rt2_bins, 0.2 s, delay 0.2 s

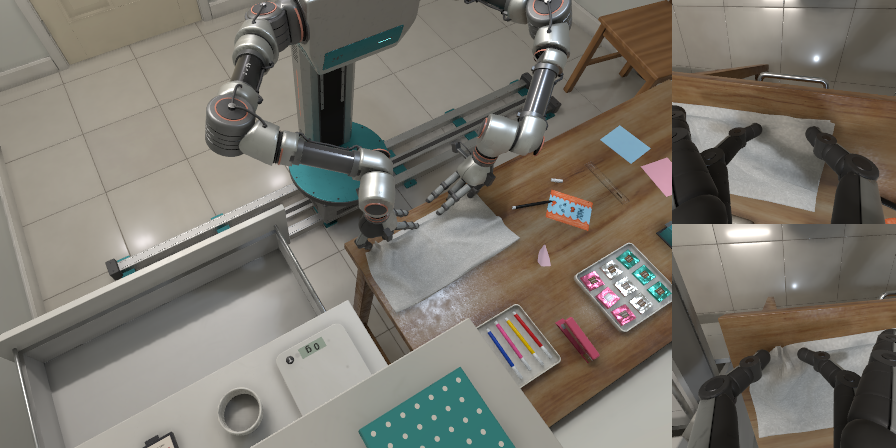R 624 -243 781, 0 10 -100, -1 99 10, 31, tips 0 -25 145, 23 101 130, 0 23 147, -23 103 129. L 621 32 775, 6 -19 -98, 0 98 -19, 50, tips 0 35 145, 23 -103 129, 0 -33 147, -23 -102 129. Base. Camera 1056 -612 1857, -43 24 -87, 48 88 1

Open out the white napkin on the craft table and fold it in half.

0 128 128 127 128 128 128 201 128 131 128 128 128 128 128 126 128 128 128 128 128 128 128 128 128 128 152 128 128 128 128 128 128 128 128 128 128 128 128 128 128 128
